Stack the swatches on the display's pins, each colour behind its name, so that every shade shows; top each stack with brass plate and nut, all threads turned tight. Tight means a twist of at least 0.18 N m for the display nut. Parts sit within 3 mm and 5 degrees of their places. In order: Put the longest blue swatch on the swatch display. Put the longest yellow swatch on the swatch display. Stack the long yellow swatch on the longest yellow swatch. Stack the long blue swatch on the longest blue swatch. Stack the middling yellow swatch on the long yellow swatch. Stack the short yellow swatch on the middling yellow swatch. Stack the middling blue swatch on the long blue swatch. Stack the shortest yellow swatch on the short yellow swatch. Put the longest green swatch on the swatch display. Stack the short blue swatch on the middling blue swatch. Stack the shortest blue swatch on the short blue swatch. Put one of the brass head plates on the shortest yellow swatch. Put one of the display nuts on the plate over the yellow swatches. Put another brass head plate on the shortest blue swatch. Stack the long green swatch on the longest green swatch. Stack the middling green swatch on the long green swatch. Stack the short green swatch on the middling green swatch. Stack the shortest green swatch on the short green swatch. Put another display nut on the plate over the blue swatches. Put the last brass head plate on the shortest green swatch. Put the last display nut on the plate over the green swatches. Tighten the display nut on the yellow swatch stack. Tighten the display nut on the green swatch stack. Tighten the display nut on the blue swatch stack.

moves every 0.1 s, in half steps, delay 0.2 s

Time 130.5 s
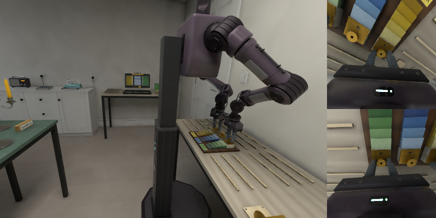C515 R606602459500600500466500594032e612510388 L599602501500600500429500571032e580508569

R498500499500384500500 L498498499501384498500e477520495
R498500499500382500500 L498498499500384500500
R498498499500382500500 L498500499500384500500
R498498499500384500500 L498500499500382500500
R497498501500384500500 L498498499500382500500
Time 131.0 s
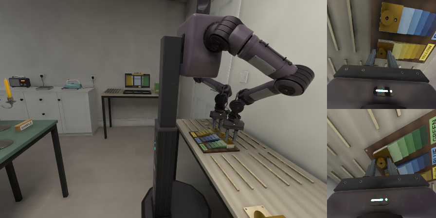C515 R606602459500600500401500511032e619502392 L599602501500600500405500468032e572515569

R497498501500384500500 L498498499500384500500
R498500499500384500500 L498500499500384500500e476518490
R498500499500390500481 L498500499501390498481
R500498500500432500500 L498498499501432498500
L498498499
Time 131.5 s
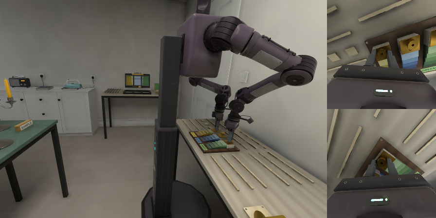C515 R606602459500600500446500416032e626493399 L599602501500600500487500401032e564521566

hold
R498500499500500500500 L500500500500500500500
hold
hold
hold
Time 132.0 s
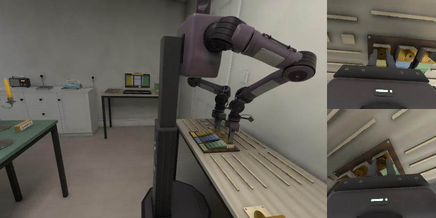C515 R606602459500600500474500403025e628491401 L599602501500600500517500402024e561523565

R499500502500550500500 L499500502500550500500
R499500502500600500500 L499500502500600500500
R499500502500616500500 L499500502500616500500
R499500502501618498500 L499500502500618500500
R499500502501618498500 L499500502500618500500e536474510
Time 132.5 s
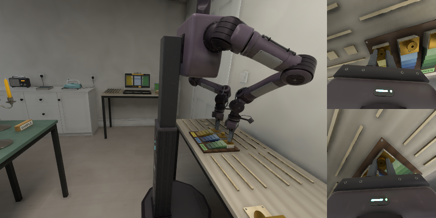C515 R606602459500600500433500426025e626494398 L599602501500600500470500405023e564521566

R497500501502616501500 L499500502500616500500
R497500501502616501500 L499500502500616500500
R497500501500618500500 L499500502501618498500
R497498501500618500500 L497500501501618498500
R497498501500616500500 L497500501500618500500
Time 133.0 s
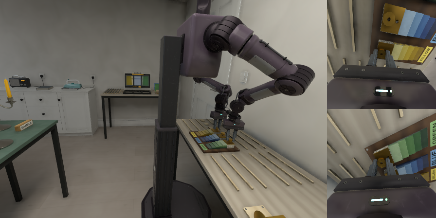C515 R606602459500600500404500528025e619503392 L599602501500600500401500485023e572514569

R497498501500616500500e478524489 L497500501500618500500e534472502
R497498501501616498500 L497498501501616498500
R497498501501618498500 L497498501501616498500
R496498502500618500500 L497498501500616500500
R496498502502616501500 L497498501500618500500
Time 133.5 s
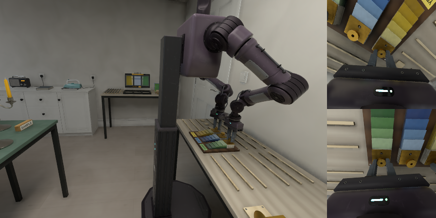C515 R607602459500600500483500598025e612510388 L599602501500600500443500582023e581508569

R496498502502616501500 L497498501500618500500
R496498502500618500500 L497498501500618500500e536468491
R496498502500618500500 L497498501500618500500
R496498502502618501500 L497498501500618500500
R498498503503616499500 L497498501500616500500
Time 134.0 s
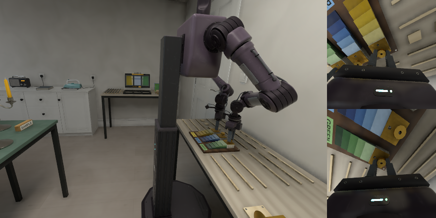C515 R607602459500600500581500559025e603518386 L599602501500600500549500587023e589500568

R498498503501616498500 L497498501500616500500
R498498503500618500500 L497498501500618500500
R498498503500618500500 L499498502500618500500e535460477
R498498503500618500510 L499498502500618500510
R498498503501616498507 L499498502500616500509
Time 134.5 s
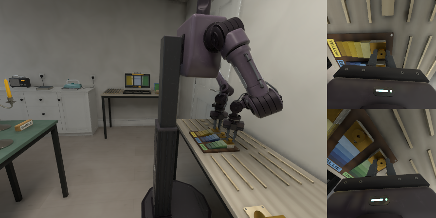C515 R606602459500600500588500453025e593524386 L599602501500600500600500495023e597492564

R499498502501600498500e471516508 L499498502500600500500
R499498502500518500500 L499498502500518500500
R499498502500430500500 L497498501500430500500
R499498502500390500500 L497500501500390500500
R498498503500382500500 L497500501500384500500
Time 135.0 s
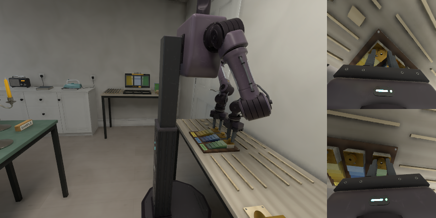C515 R606603459500600500547500412025e586528387 L599602501500600500580500440032e604484559

R499498502500382500500 L499500502500382500500
R498498499500384500500 L500500500500382500500
R497498498500384500500 L498500499501384498500
R498498499500382500500 L497498498501384498500
R498500499500382500500 L498498499500382500500
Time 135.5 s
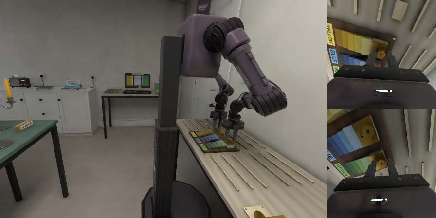C515 R606602459500600500600500502032e596523386 L599602501500600500590500544032e595494566

R498500499500384500500 L499500502500382500500
R498498499500382500500 L497500501500382500500
R498498499500384500500e537470509 L498500499500384500500e475522503
R498498499500384500500 L498500499500384500500
R499498502500382500500 L498500499500384500500
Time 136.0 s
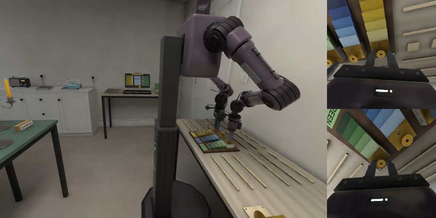C515 R606602459500600500542500591032e605516386 L599602501500600500499500600032e586503569

R497498501500382500500 L497500501501382498500
R497498501500384500500 L497498501501384498500
R498498499500384500500 L498498499500384500500
R498498499500382500500 L498500499500382500500e477522495
R500500500500382500500 L498500499500382500500
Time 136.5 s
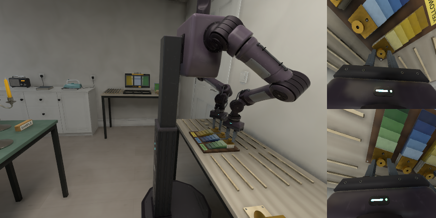C515 R606602459500600500437500578032e614508389 L599602501500600500410500544032e578510570

R500500500500384500500 L498498499500384500500
R498498499500384500500 L498500499500384500500
R497498501500382500500 L498500499500382500500
R497498501500384500500 L498500499500382500500
R498498499500384500500 L498498499500384500500e476520490
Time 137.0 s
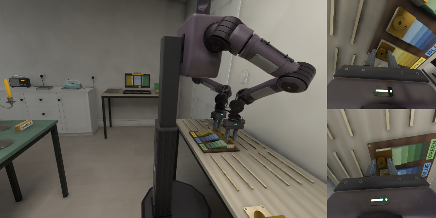C515 R606602459500600500403500478032e621501393 L599602501500600500421500439032e570516568

R498498499500384500500 L498498499500384500500
R498498499500390500481 L498500499500392500481
R498500499500432500500 L498500499501432498500
L498498499501476498500
R498498499500496500500 L498498499
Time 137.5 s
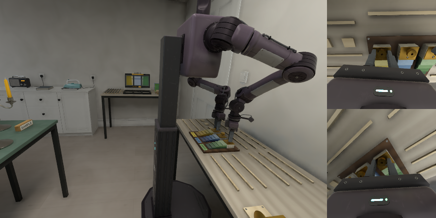C515 R606602459501600500470500405032e627491400 L599602501500600500513500401032e562522565

R500498500500500500500
hold
hold
hold
R500498500500550500500 L497500501500550500500
R499498502500600500500 L497500501500600500500
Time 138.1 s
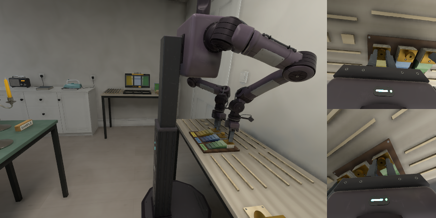C515 R606602459500600500474500403025e628491401 L599602501500600500518500402023e561523565

R500498500500616500500 L497500501500618500500
R500498500500616500500 L497500501502618501500e538474511
R500498500500618500500 L499500502502618501500
R498498499500618500500 L499500502500618500500
R498498499500616500500 L499500502500616500500
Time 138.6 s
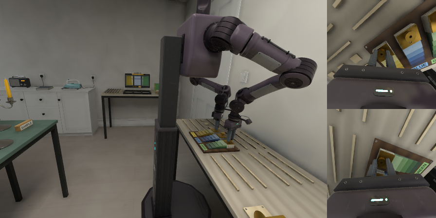C515 R606602459500600500412500452025e623498395 L599602501500600500440500420023e567518568

R497498501500616500500 L498500503501616498500
R497498501500618500500 L499500502501618498500
R497498501500616500500 L499500502501618498500
R496498500501616498500 L499498502501616498500e538472500
R496498500501618498500 L499498502501616498500
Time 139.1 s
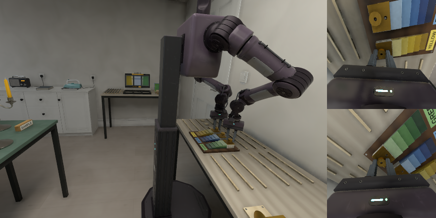C515 R607602459500600500419500558025e616506390 L599602501500600499402500518023e575512569

R496498500500616500500 L499498502501618498500
R495498501502616501500 L499498502501618498500
R496498502502616501500e477520495 L499498502501618498500
R496496502502618501500 L499498502501618498500
R496496502502616501500 L499498502501616498500
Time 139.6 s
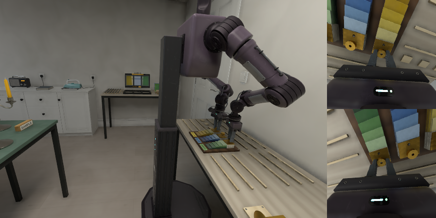C515 R607602459501600500516500599025e608514387 L599602501499600500473500596023e584505569

R496496502502616501500 L499498502501616498500e534466490
R495496504500618500500 L499498502500618500500
R497496505500618500500 L497498501500618500500
R497496505503616499500 L497498501500618500500
R498496503503618499500 L497498501500618500500
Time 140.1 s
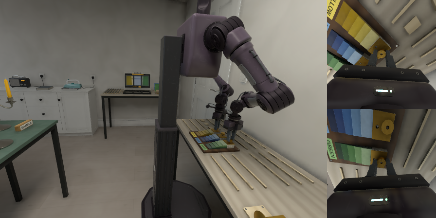C515 R606602459500600499596500529025e600520386 L599602501500600500574500567023e592497567

R498496503501618498500 L497498501500618500500
R498496503500618500510 L497498501500618500510
R500496504500616500507 L497498501500616500509
R500496504501600498500 L499498502500600500500
R501496503501518498500 L499498502500520500500
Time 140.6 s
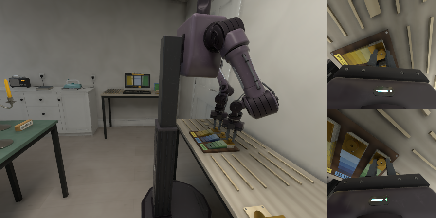C515 R606602459500600499568500427025e589526387 L599602501500600500593500463023e601488561

R501496503501430498500 L498498499498430499500
R499500502500390500500 L497500501500390500500
R497500501500382500500 L499500502500382500500
R497498498500384500500 L500498500500382500500e473530521
R497498498500382500500e545474499 L498498499500384500500
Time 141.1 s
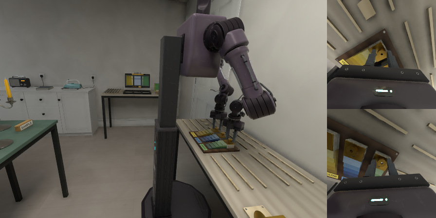C515 R606602459500600500573500431032e590526387 L599602501500600500595500468032e600489562

R498500499500382500500 L498498499501384498500
R498500499500384500500 L498500499500382500500
R497498501500384500500 L497500501500384500500
R498498499498382499500 L497498501500384500500
R498498499498384499500 L498498499500382500500
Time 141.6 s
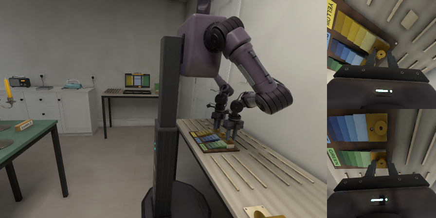C515 R606602459500600500594500535032e600519386 L599602501500600500570500571032e592498567

R497498501500384500500 L498500499501382498500
R497500501500384500500 L498500499501384498500
R498500499500384500500 L498500499500384500500e476522502
R500498500500382500500 L497500501500382500500
R500498500500382500500 L497498501500382500500
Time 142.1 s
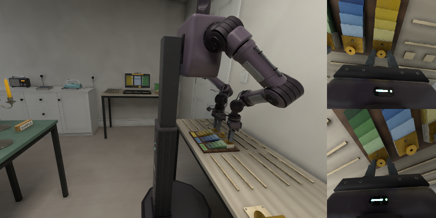C515 R606602459500600500510500599032e609513387 L599602501500600500467500594032e583506569

R497498501500384500500 L498498499500384500500
R497498501500382500500 L498498499500384500500
R498498499500382500500 L498500499500384500500
R498500499500384500500 L498500499500384500500
R498500499500384500500 L498500499500382500500e476520493
